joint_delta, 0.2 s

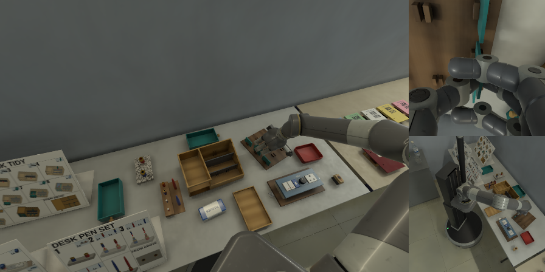R joints 15 58 47 99 -48 36 -125, 600 288 80, 4 35 -94, -95 31 8, 0, tips 0 -8 174, 30 -19 147, 0 14 177, -30 -18 147. Torso joints 775. Base. Head 38 53. Camera -1 202 875, 47 37 -80, 61 -79 0

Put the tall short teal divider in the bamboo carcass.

R510474517509510519499500t500514493i500500501m500485495r500500501 B500500500 E501500
